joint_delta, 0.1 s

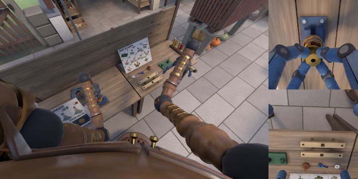R joints -28 37 46 91 -29 -116 -114, 718 -269 331, 0 0 -100, 0 100 0, 195, tips 0 -110 179, 109 0 179, 0 109 179, -109 0 179. L joints -80 5 110 109 -5 -108 -124, 476 432 162, 0 0 -100, 5 100 0, 23, tips 0 21 178, 21 -1 178, 0 -21 178, -21 0 178. Torso joints 630. Base. Camera 103 11 1057, 48 8 -87, 16 -99 0

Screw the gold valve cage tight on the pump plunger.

Rt500500500m500500500 L502499498501501498511485t500480488i470502481m500529480r530502481 B500500500
